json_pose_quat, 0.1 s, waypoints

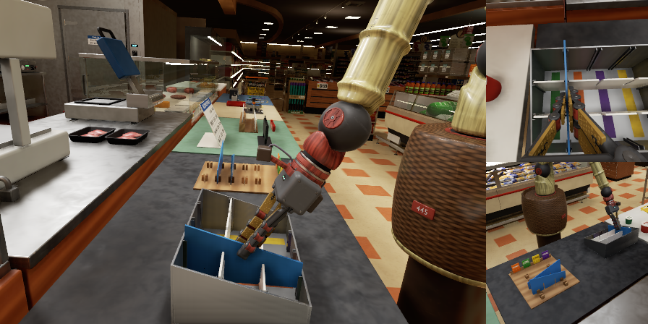R 684 17 102, 48 -21 -85, -40 -92 0, 3. Camera 901 475 425, -38 -88 -30, -92 38 6
{"arm": {"position": [0.684, 0.017, 0.102], "rotation": [0.058, 0.942, -0.197, 0.265], "gripper": 0.003}}

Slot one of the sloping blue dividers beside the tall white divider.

{"arm": {"position": [0.684, 0.017, 0.088], "rotation": [0.056, 0.943, -0.198, 0.262], "gripper": 0.000}}
